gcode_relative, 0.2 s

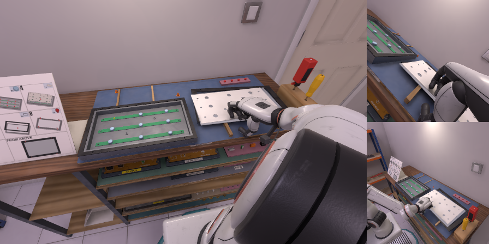R 448 -178 28, 33 9 -94, 90 27 34, 27, tips 24 33 154, 23 101 156, 9 62 105, -14 57 94, -30 56 85. Base. Head -11 46. Camera 19 140 538, 68 -14 -72, -20 -98 0

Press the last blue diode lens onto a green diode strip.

G91 G1 X-0.6 Y-3.3 Z1.7 A0.0 B0.0 C0.0 S31.0
M100 (thumb) -0.9 -1.0 0.8
